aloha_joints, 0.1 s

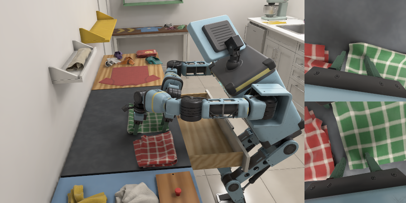R joints 126 8 -96 95 76 -85 88, 519 28 817, 27 -3 -96, 0 -100 3, 58. L joints 127 6 -101 58 -93 74 -126, 679 36 817, 25 0 -97, 1 -100 0, 56. Torso joints 304. Base. Camera 629 1204 1600, -4 -88 -46, -100 7 -4
[2.219, 0.101, -1.759, 1.014, -1.625, 1.296, -2.191, 0.51, 2.193, 0.144, -1.669, 1.655, 1.324, -1.487, 1.531, 0.53, 0.304, 0.000, 0.000, 0.000]

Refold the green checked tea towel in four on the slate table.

[2.211, 0.097, -1.762, 1.006, -1.628, 1.290, -2.195, 0.51, 2.187, 0.143, -1.672, 1.649, 1.318, -1.482, 1.527, 0.53, 0.304, 0.000, 0.000, 0.000]
